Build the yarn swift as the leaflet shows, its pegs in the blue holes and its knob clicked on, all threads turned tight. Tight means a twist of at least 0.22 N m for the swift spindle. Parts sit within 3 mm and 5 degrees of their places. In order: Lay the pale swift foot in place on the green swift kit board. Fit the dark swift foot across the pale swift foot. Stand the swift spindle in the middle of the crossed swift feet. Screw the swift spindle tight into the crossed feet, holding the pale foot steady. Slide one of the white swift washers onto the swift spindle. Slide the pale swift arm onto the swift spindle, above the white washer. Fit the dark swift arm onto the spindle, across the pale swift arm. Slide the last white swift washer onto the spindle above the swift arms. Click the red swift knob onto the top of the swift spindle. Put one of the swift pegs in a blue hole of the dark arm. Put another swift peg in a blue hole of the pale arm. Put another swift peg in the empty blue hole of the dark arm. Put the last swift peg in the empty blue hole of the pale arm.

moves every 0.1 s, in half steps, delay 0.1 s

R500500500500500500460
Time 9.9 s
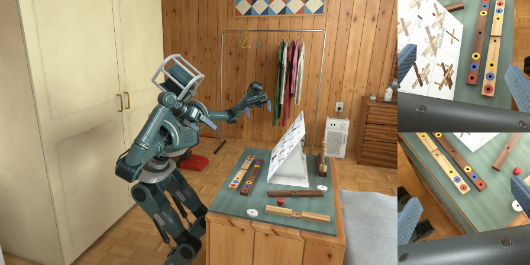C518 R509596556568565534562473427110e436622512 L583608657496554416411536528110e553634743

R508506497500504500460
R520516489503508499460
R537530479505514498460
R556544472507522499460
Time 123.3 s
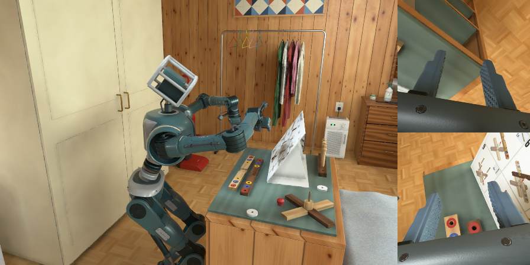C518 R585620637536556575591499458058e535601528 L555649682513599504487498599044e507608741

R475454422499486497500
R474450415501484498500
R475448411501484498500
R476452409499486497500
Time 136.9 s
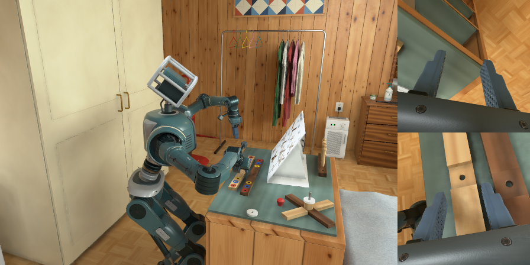C518 R555666602527568568593500463044e510627496 L555649682513599504487498599044e507608741

R500516500
R501510498
hold
hold
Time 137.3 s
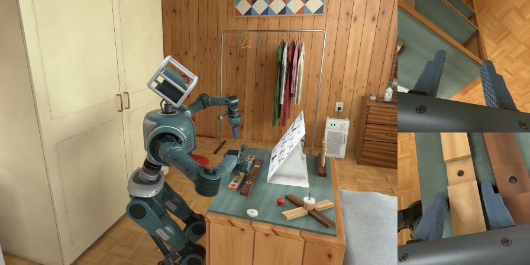C518 R555669602528568568593500462044e510628496 L555649682513599504487498599044e507608741

hold
R500500500500500500460
R500500500500500500460
R500500500500500500460
hold
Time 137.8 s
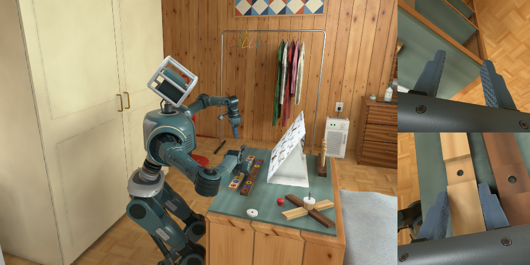C518 R555669602527568568593500462036e510628496 L555649682513599504487498599044e507608741

hold
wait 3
R500484500
R499466497
R496460489
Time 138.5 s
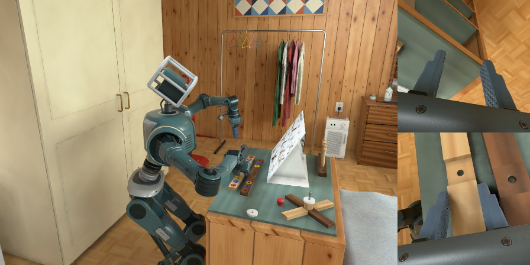C518 R555667602527568568593500462035e510626495 L555649682513599504487498599044e507608741

R489464476502502501500
R478474449502504501500
R468482427501504503500
R459486413503504503500
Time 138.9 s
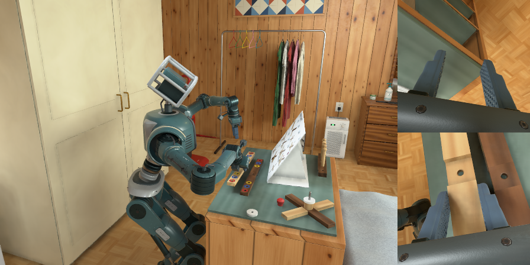C518 R552660593528568567592501461035e498623489 L555649682513599504487498599044e507608741

R458484406503506503500
R462482401503508503500
R469478400501508503500
R479472397501510503500
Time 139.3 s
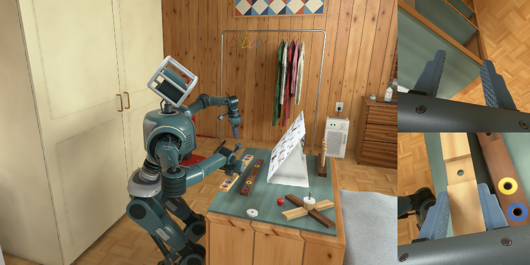C518 R543657572530568567590504456035e470619482 L555649682513599504487498599044e507608741

R488466397500512500500e403490502
R500460400500512500500e425500507
R509454399500514500500e447502508
R518450401499516497500
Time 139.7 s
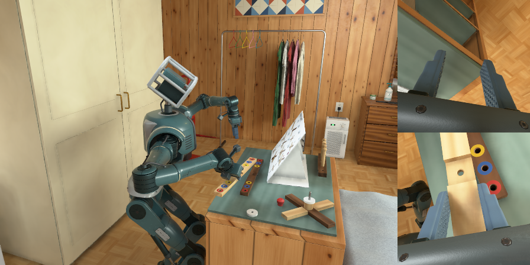C518 R542649550535568564586504448035e453617483 L555649682513599504487498599044e507608741

R526448404497516497500
R531448407496518498500
R538452412499520497500
R551466428501526498500
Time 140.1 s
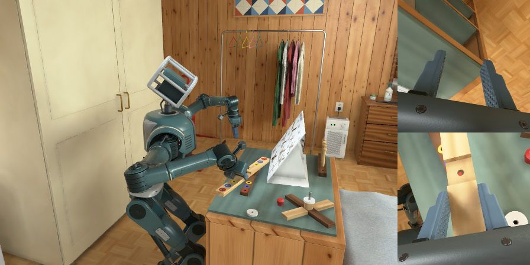C518 R549636526546568557577501436035e452617483 L555649682513599504487498599044e507608741

R565482450502530501500
R582496470504534502500
R595506486504534502500
R603508503501530498500
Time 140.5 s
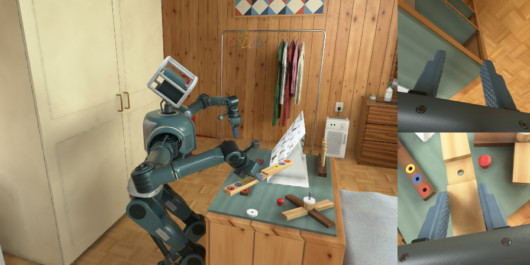C518 R566634519557568546559504419035e463617482 L555649682513599504487498599044e507608741

R608510516497522497500
R608512522495518496500
R604512525495518496500
R590512523495516496500e580500517 Le500500500
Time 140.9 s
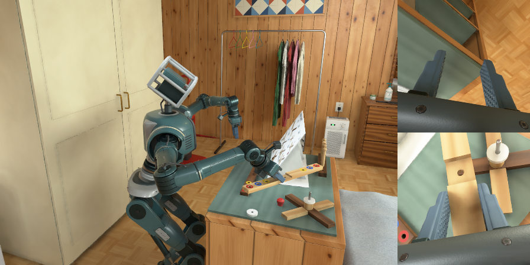C518 R586637522564568536547502412035e484619484 L555649682513599504487498599044e507608741

R571514517497512497500e560498517
R544520510e535502511
R519526506499502497500
R506516502
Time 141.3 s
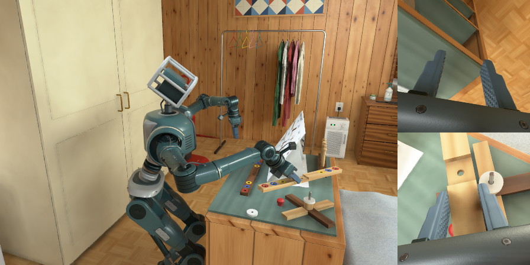C518 R599641525567568530541500409035e492619486 L555649682513599504487498599044e507608741

hold
R499500502
hold
R501500498
R506502485
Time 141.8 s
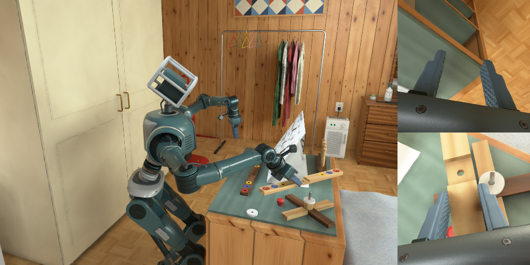C518 R600642526568567530541499409035e492619486 L555649682513599504487498599044e507608741

R513504471
R519506460
R521510457501500498500
R513514471
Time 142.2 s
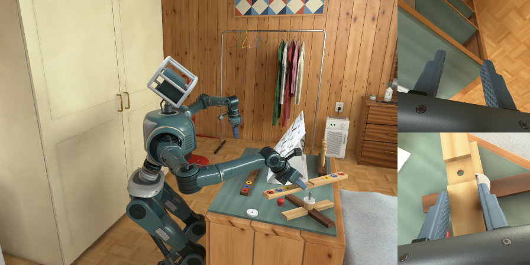C518 R604644518568567530541500409035e494620487 L555649682513599504487498599044e507608741

R506514485
R502508494
hold
hold
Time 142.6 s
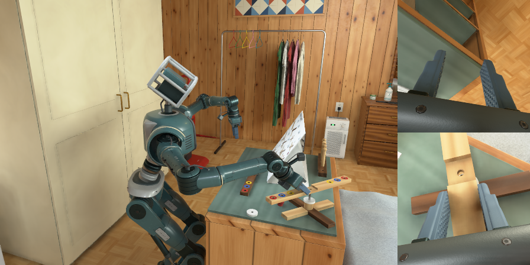C518 R604646516568567530541499409035e494621487 L555649682513599504487498599044e507608741

hold
R500502500
R500508500
R500510500
R500510500
hold
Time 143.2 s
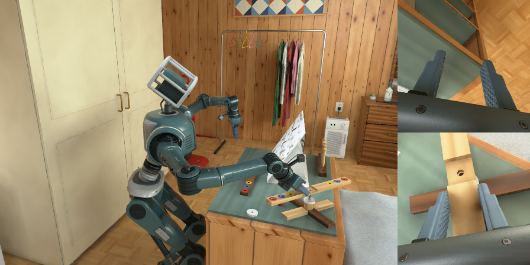C518 R604648516568567530541499409035e494621487 L555649682513599504487498599044e507608741

hold
hold
hold
R500510500
R500520500
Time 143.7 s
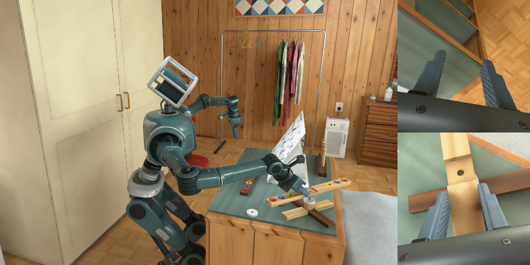C518 R605649516568567530541499409035e494621487 L555649682513599504487498599044e507608741

R500528500
R502526501
R500522500
R500514500
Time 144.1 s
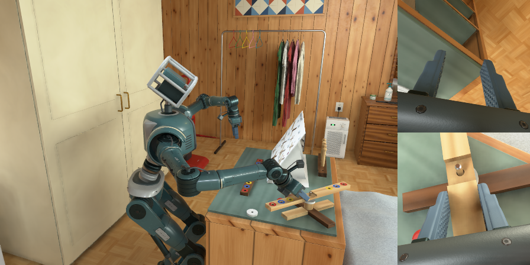C518 R605655516568567530541499409035e493623487 L555649682513599504487498599044e507608741

R500508500
hold
hold
R500500500502500501512
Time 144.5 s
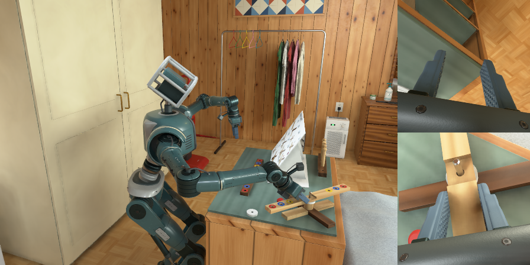C518 R605656516568567530541499409035e493623487 L555649682513599504487498599044e507608741

hold
hold
hold
hold
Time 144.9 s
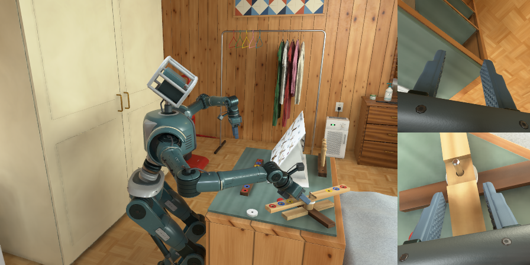C518 R605656516568567530541500409047e494623487 L555649682513599504487498599044e507608741

hold
R498484499500500500503
R494468499
R489458504500498500500
R485458515500494500500
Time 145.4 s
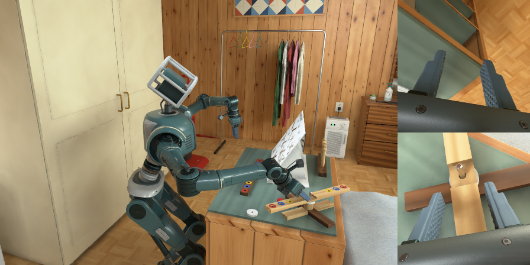C518 R603650516568567531541500409050e493622486 L555649682513599504487498599044e507608741

R477468538500488500500
R469486561499482502500
R462496579499476502500
R455500589500472500500
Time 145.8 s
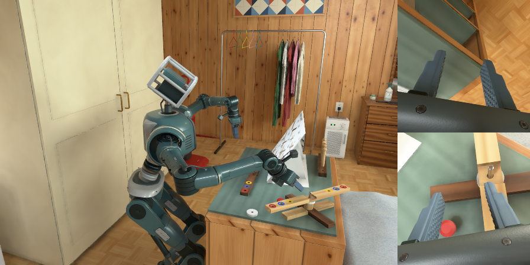C518 R595646531562567540555500416050e491621486 L555649682513599504487498599044e507608741

R450508596500470500500e494498498
R450514596500468500500e500498500
R451514594499468502500e508498501
R450516596499468502500e515504506
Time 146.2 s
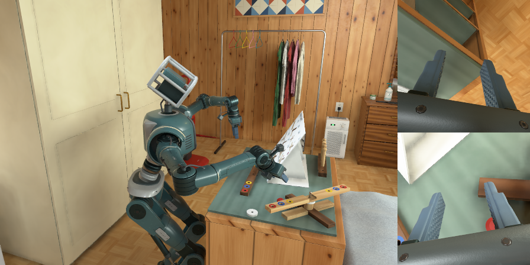C518 R584649552551568553573499432050e491621486 L555649682513599504487498599044e507608741

R449516593500468500500
R449518593502468501500
R449520593501470503500
R452522591499472502500
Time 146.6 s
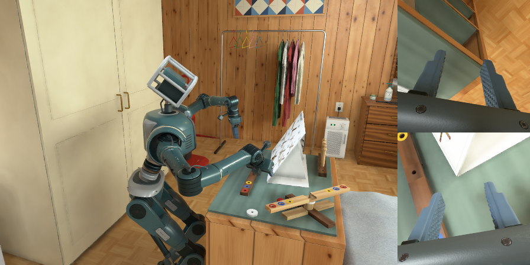C518 R574652570538568562585500448050e496623488 L555649682513599504487498599044e507608741

R458524582500474500500
R466522570500478500500
R476518551500484500500e524502510
R483512534500490500500
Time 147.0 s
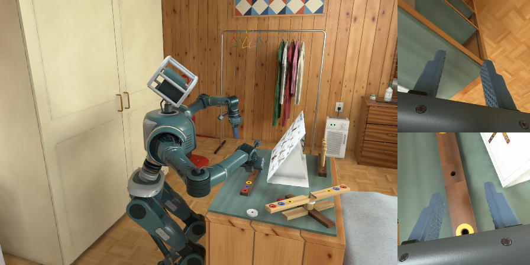C518 R566657585527568568593500463050e503625491 L555649682513599504487498599044e507608741

R493504517
hold
R500502500
hold
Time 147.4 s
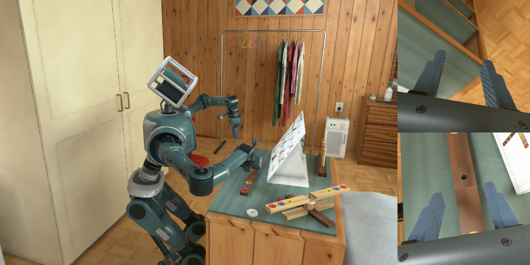C518 R565658587526568568593500464050e504625492 L555649682513599504487498599044e507608741

hold
hold
R501500498
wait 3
R501510503
R503524508
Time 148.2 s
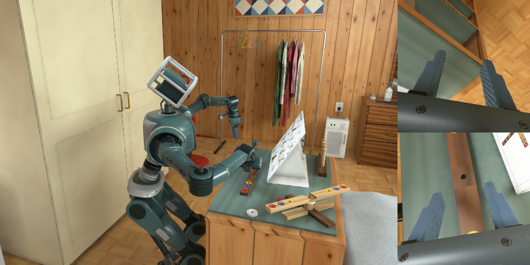C518 R565658587526568568593500464050e504625492 L555649682513599504487498599044e507608741

R503534512
R503536512
R503530508
R502524505
